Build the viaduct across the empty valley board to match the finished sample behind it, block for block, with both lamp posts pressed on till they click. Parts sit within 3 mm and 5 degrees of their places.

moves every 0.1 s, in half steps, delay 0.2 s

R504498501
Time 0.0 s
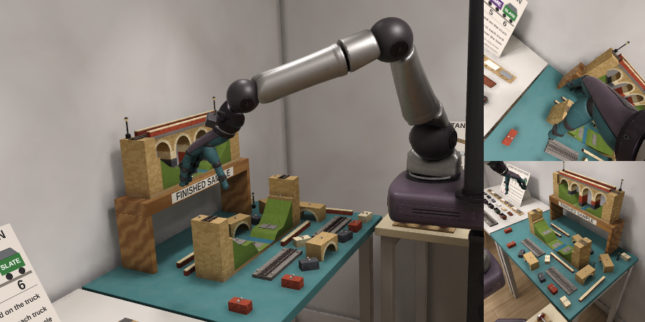C514 R469584561500600500411500546096t515488623i521606624m504606625r487607622l472604602e580507558

hold
Ri501500500r500489501l500498501
Ri502500500m501500500r500458494l502476507
Ri502500500m502500500r502437467l506446496
Rr503450448l507439468
Rl505462455
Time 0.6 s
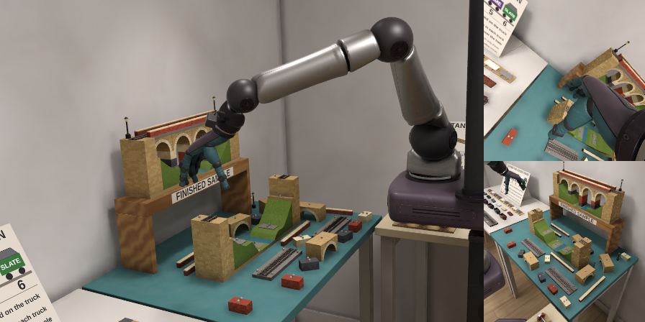C514 R469584561500600500411500546096t515488623i523605624m505606625r488562613l474576609e580507558

Rl501489465
Rl500500486
Rt500501500i500499500m500499500r500501495l500501494
R507490504500498500500t500512501i500485501m500488500
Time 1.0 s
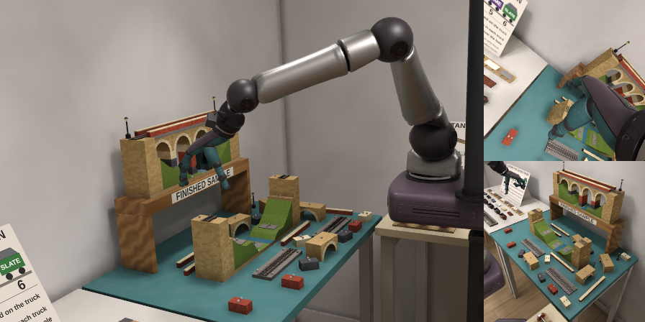C514 R469584561500600500411500546096t515488623i523606624m506606625r490540571l478538563e580507558

R516478508500496500500
R534476518500488500500t500514501i501487500m500488500r500500499
R556486529500478500500t500507500i501496500m500489500
R573504541500468500500t500506500i500496500m500495500
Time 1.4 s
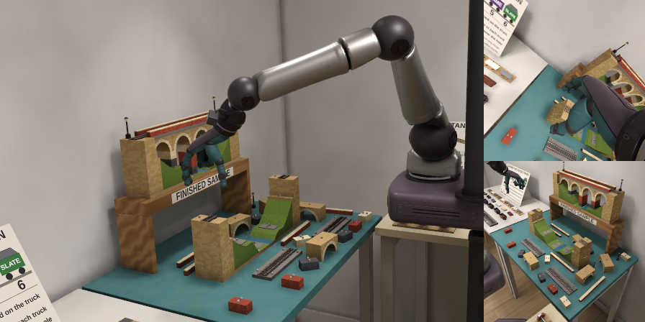C514 R471582562500600500410500543077t515500624i523590625m506594625r490541566l478539560e582505560

R584516547500460500500t500504500i500497500m501495500
R589522548500456500500t500505500i500497500m500499500r500500499l500500499
R591524549500454500500t500512500i500494500m500495499r500500497l501501498
R591524549500454500500t500504500i500498500m500498500r500500499l501500500
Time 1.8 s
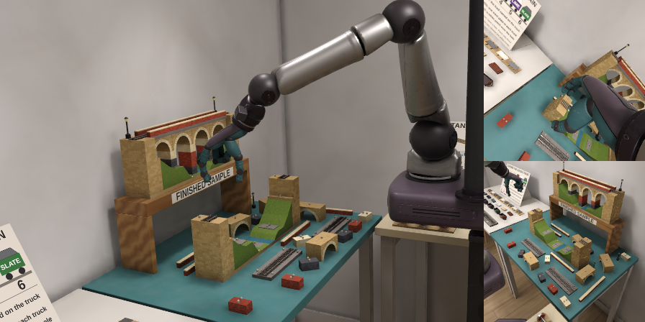C514 R484584569500600500403500523064t515507624i524586625m506587625r490540566l478539560e592495572

R589524548500456500500t500498500i500501500m501500500r500500501l500500501
R591522549500456500500t500494500m500502500
R594522552500458500500m500501500
R600524554500468500500
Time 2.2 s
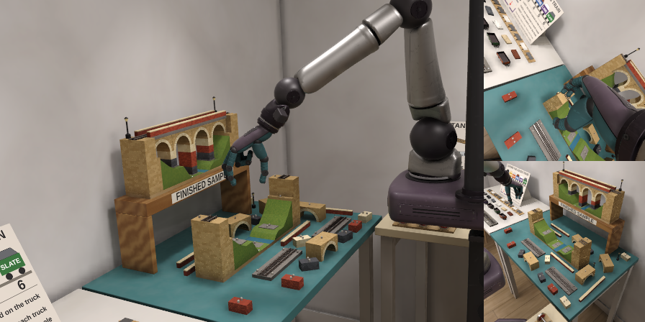C514 R499589577500600500400500496061t515509624i524585625m507586625r490540566l479539560e601489588

R605526558500482500500
R604528555500492500500
R598526553
R586522547
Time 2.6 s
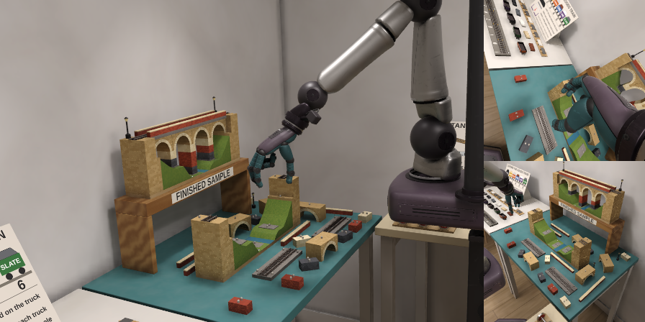C514 R516593587500600500402500482063t515508624i524585625m506586625r490540566l478539560e612486598

R573518541
R559514532
R546512526
R530508518
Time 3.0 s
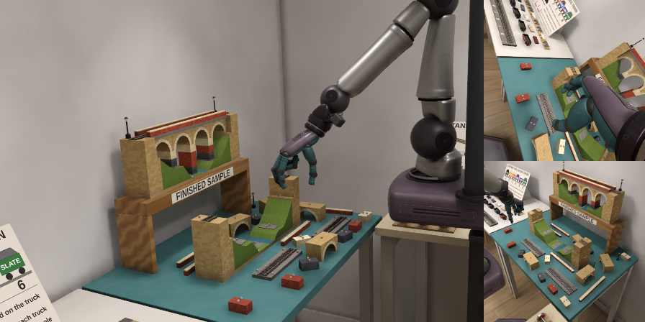C514 R529596594499600500402499482063t515508624i524585625m506586625r490540566l478539560e622486601

R516504509
hold
hold
hold
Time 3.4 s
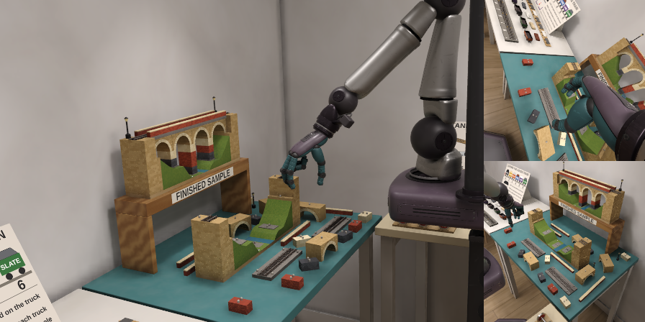C514 R533597596500600500402500482063t515508624i524585625m506586625r490540566l478539560e625486601

hold
hold
R503498503
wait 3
R501500503
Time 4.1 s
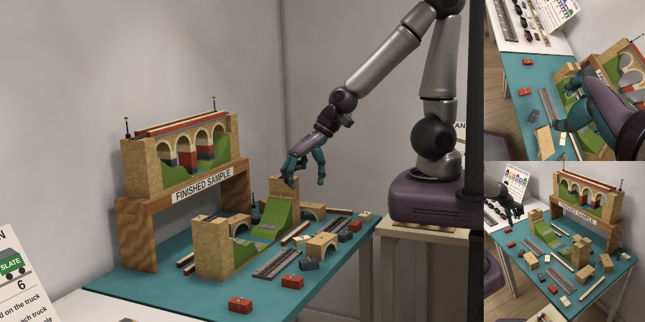C514 R533597596500600500402500482063t515508624i524585625m506586625r490540566l478539560e625486601

R501502503
R501510503e499512502
R502522501e500524500
R502538501e502540501
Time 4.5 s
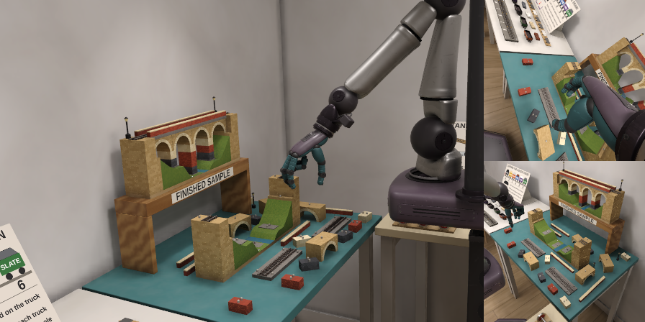C514 R533598596500600500402500482063t515508624i524585625m506586625r490540566l478539560e625486601

R502550501e498548499
R502560501e492552499
R501564503e488552498
R501560503e492552499
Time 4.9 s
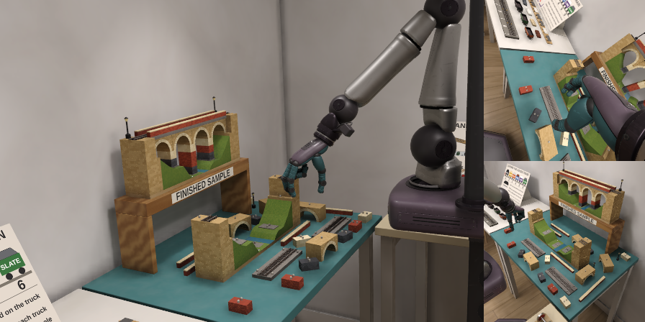C514 R533606596500600500402500482063t515508624i524585625m506586625r490540566l478539560e624494601

R501554503e496552499
R502552501e498552499
R502550501e502552501
R502550501e502552501
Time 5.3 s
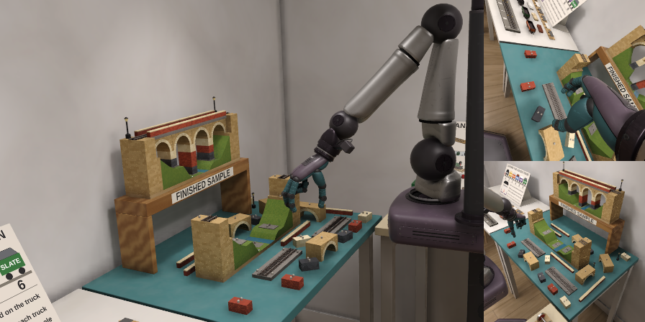C514 R533616596500600500402500482063t515508624i524585625m506586625r490540566l478539560e623503601

R502552501e500552500
R502550501e500552500
R502552501e500552500
R502550501e502552501
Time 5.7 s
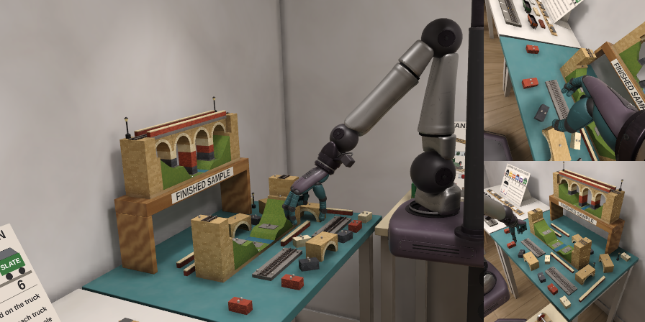C514 R533625596500600500402500482063t515508624i524585625m506586625r490540566l478539560e623512601

R501550503e500552500
R501548503e502552501
R501550503e500552500
R502552501e500552500
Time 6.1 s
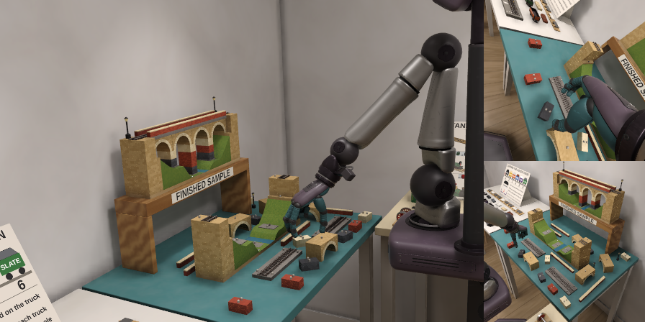C514 R533634596500600500402500482063t515508624i524585625m506586625r490540566l478539560e623521601

R502550501e500552500
R502550501e500552500
R500544500e506552502
R500534500e512550502
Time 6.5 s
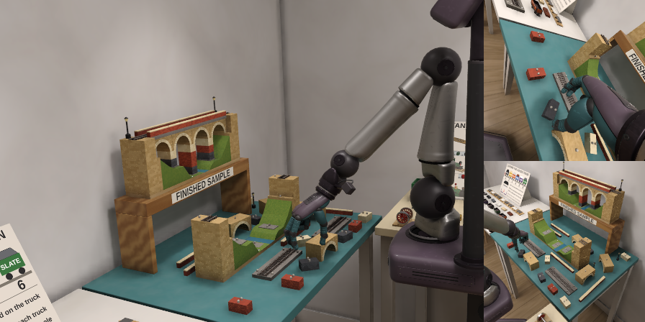C514 R533643596500600500402500482063t515508624i524585625m506586625r490540566l478539560e623530601

R500520500e512534502
hold
hold
R502500501
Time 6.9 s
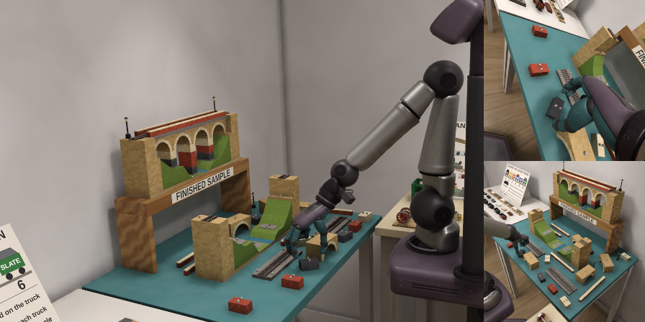C514 R533647596500600500402500482063t515508624i524585625m506586625r490540566l478539560e625536602

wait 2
R502510501498500499500
R499522502
R499532502
R499532502t500505500i500495500m500495500
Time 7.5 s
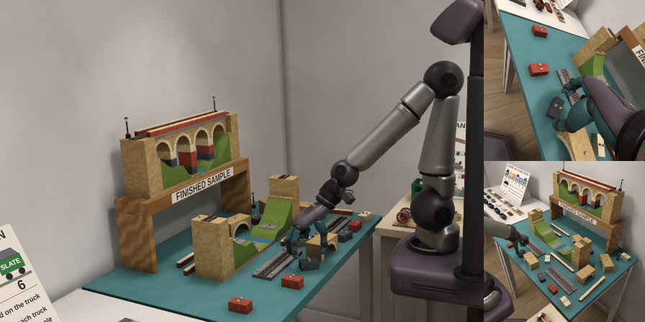C514 R533648596500600500402500482063t515508624i524585625m506586625r490540566l478539560e623536601

R502528501
R502522501t500505500i500495500m500495500
Rt500504500i500495500m500495500
R501506503t500504500i500495500m500495500
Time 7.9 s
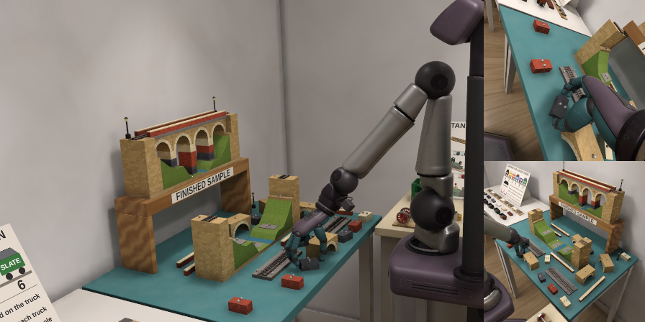C514 R533653596500600500402500482055t515512624i524581625m506582625r490540566l478539560e617536600

Rt500504500i500495500m500495500
Rt500499500i500499500m500495500
Rt500505500i500498500m500499500l501500499
Rt501511499i499496500m500497499r500500497l501500497
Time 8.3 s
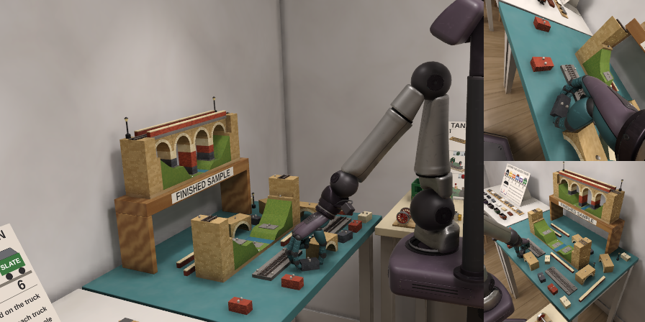C514 R533655596500600500402500482048t515514625i524577625m506576625r490540566l478539560e616536600

Rt501517498i499493499m500496499
R502496501t501515498m500494499r500500497l501500497
R503484499t501515497i499491498m500492498r500500497l501500497
R499468502500502500500r500500497
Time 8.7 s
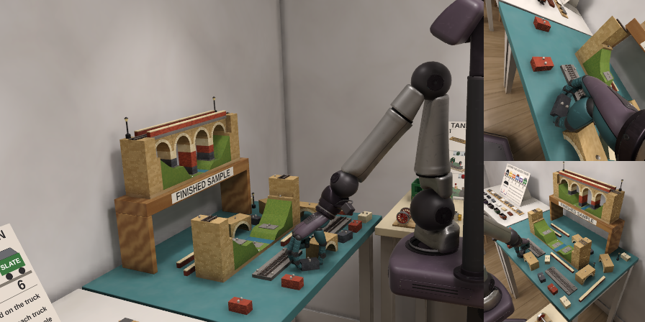C514 R533655596500600500402500482046t515516625i524576626m506577625r490540563l479539557e617536600

R489452513500508500500r500500497l500500498
R475444532500516500500r500500497l500500498
R457450555500526500500
R440460573500536500500t501516498i500492499r500501498l500501498
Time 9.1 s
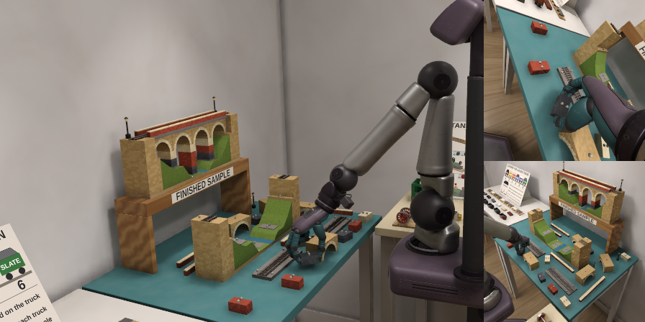C514 R531648598500600499401500485045t515515624i523576625m507576625r491540559l479539554e622536601

R430478584500542500500
R424488589502544501500
R424498589502544501500r499501499l500501499
R424500589502544501500
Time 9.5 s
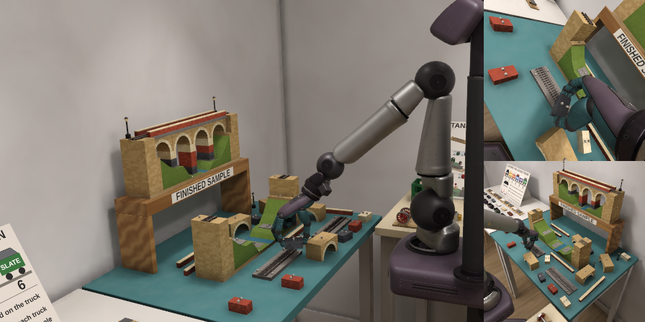C514 R520643611500600499400500508045t515516624i524576625m507576625r491541558l479540552e616536600

R426502589500544500500
R427502588500542500500r500501499l500501499
R431502582502540501500
R438504574502534501500e416524474
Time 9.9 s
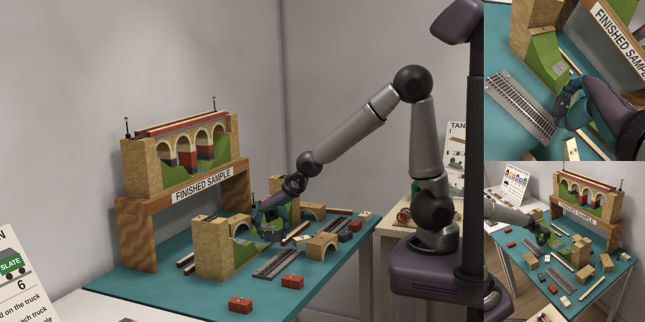C514 R507643626501600499406501533045t515516624i524576625m507576625r490542557l478541551e600538598

R448512563501526503500
R460520552501518503500
R477530532
R491530516
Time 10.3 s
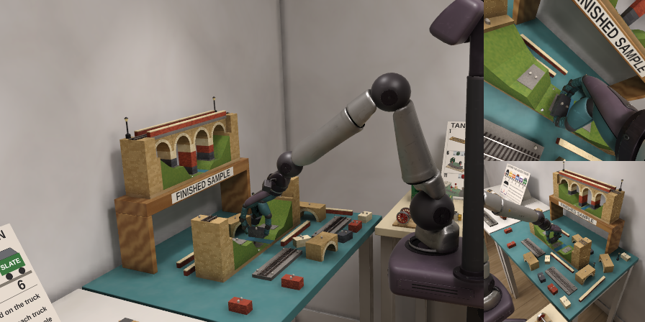C514 R498644637501600500412501548045t515516624i524576625m507576625r490542556l478542551e590541595

R499522504
hold
hold
hold
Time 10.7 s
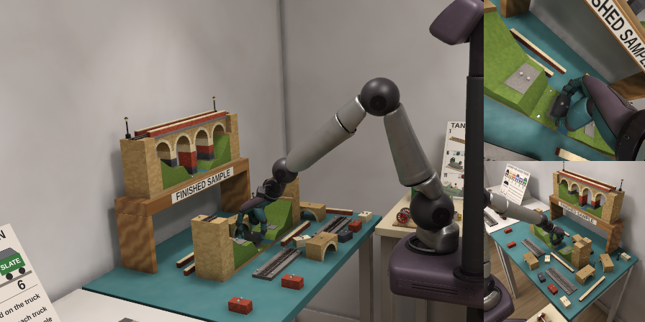C514 R495649640500600500414500550045t515516624i524576625m507576625r490542556l478542551e583544595

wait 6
R502502501
R502504501498502499500
R502508501
R502510501
R502512501
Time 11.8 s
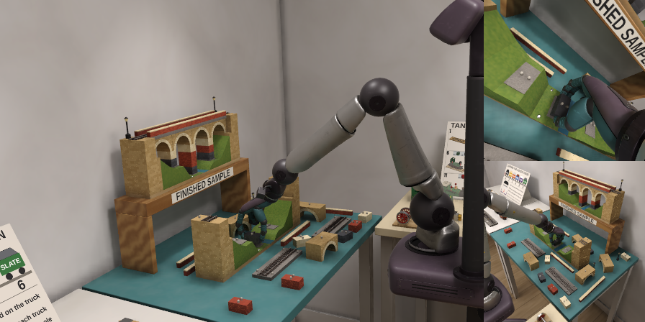C514 R495650640500600500414500551045t515516624i524576625m507576625r490542556l478542551e582544595

R504512501
hold
hold
hold
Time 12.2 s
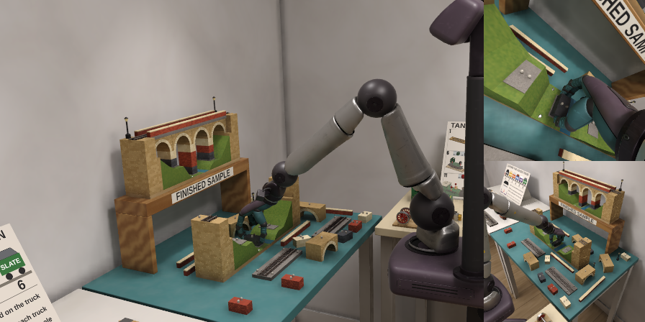C514 R495652640500600500414500551045t515516624i524576625m507576625r490542556l478542551e581544596

R502500501t501509499i499496499m500496499
R502498501t500501500i500499500m500499500
Rt500498500i500502500m500502500
Rt500496500i500504500m500504500
Rt500493500i500508500m500508500r500499502l500499501
R502494501t500495500r500499504l500498503
R502480501t500498500l501498506
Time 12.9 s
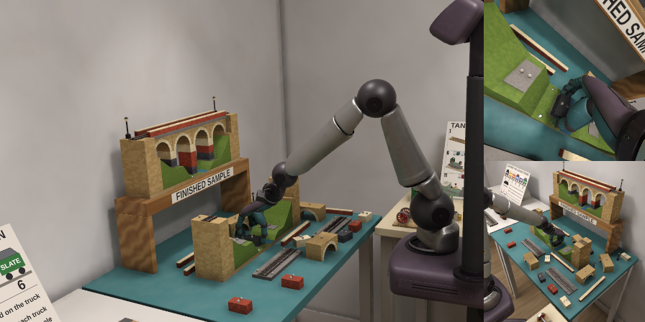C514 R495652640500600500414501551055t515511624i524580625m507581625r490542556l478542551e581544596

R502462501502500501500t500499500i500502500m500502500r500499506
R502438501503500499500
R500420506505502497500r500499505l500500502
R493408527510506495500r500500502l500500502
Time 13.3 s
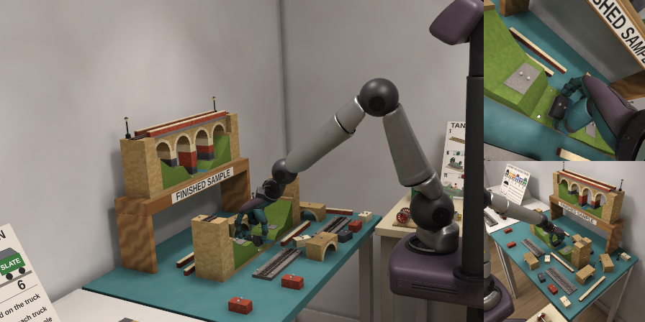C514 R495647640500600500414500551062t515508624i524585625m507585625r490540563l479539557e584543595

R484408556513510492500r500500502
R475438589516512489500l500500502
R469474614517512487500
R469508627519512487500
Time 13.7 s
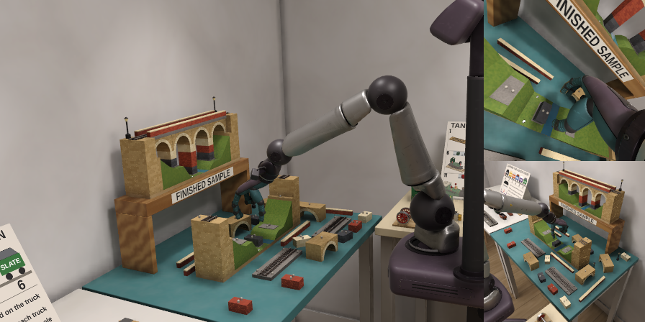C514 R493632648505600507417500555063t515508624i524585625m507585625r490540566l479539559e585543592

R476524631519514487500
R493530628519514487500
R513530626519512487500
R530530613516510489500
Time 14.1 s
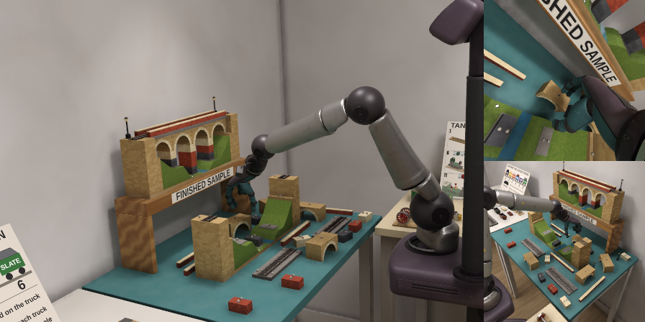C514 R488635670514598517421501562063t515508624i524585625m507585625r490540566l478539560e570551596

R541530600514510490500
R541532581511508493500e468526521
R536534564508506496500
R522538541
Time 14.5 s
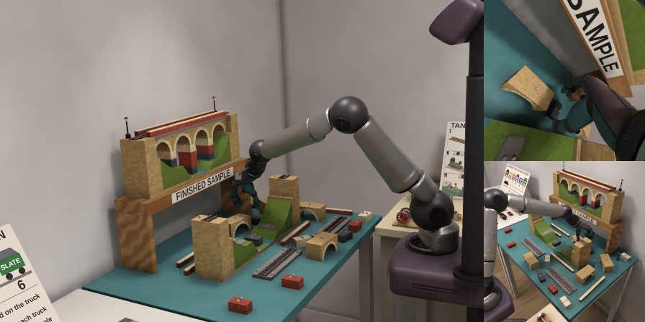C514 R494640688522595524425501566063t515508624i524585625m507585625r490540566l478539560e563556602

R512536521
R506526506
hold
hold
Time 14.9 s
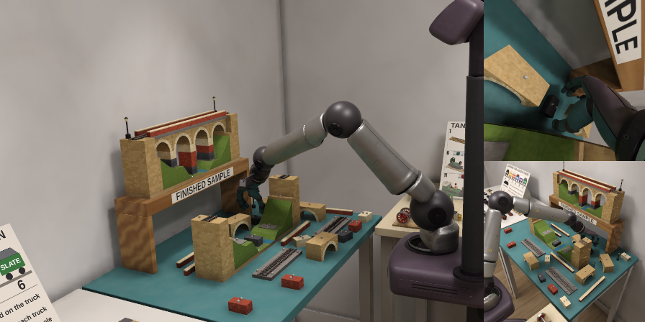C514 R497646694523594525426500567063t515508624i524585625m507585625r490540566l478539560e560559604

hold
R500510500
R500522500
R500532500
R500534500t500505500i499495500m499495500
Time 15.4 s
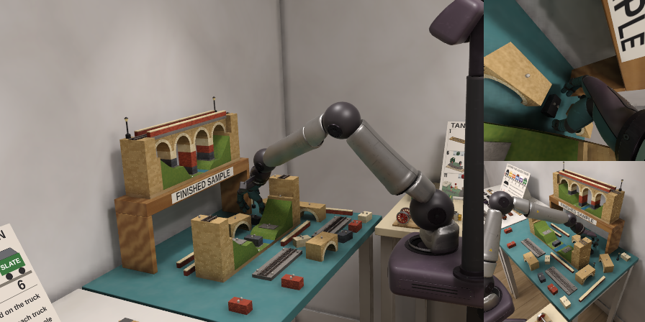C514 R497648694523594525426500567063t515508624i524585625m507585625r490540566l478539560e559559604

R500530500
R502524501t500505500i500495500m500495500
R502512501t500504500i500495500m500495500
Rt500504500i500495500m500495500
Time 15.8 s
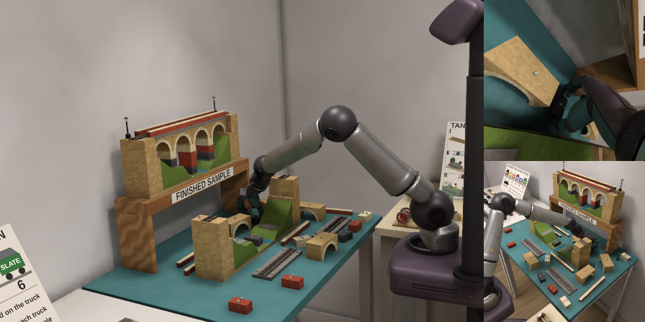C514 R497654694523594525426500567054t515512624i523581625m506581625r490540566l478539560e557562605

Rt500504500i500495500m500495500
Rt500499500i500499500m500498500
Rt500505500i500498500r500500499
Rt501511499i500496500m500496499r500500497l501500498
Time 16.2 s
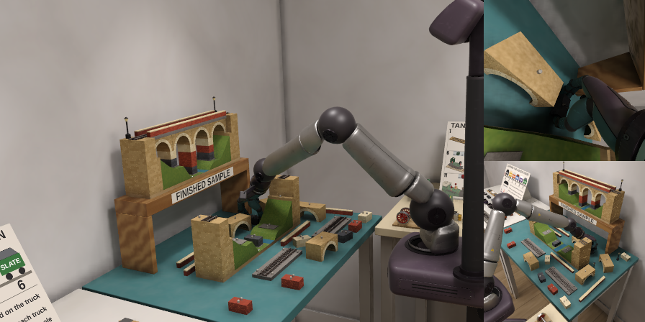C514 R497655694523594525426500567048t515513625i524576625m506576625r490540566l478539560e556562605

Rt501516498i499494499m500494498
Rr500500497l501500497
R502484501t501516497i499491498m500492498r500500497
R502468501r500500497l500500498
R499444497r500500497l500500498
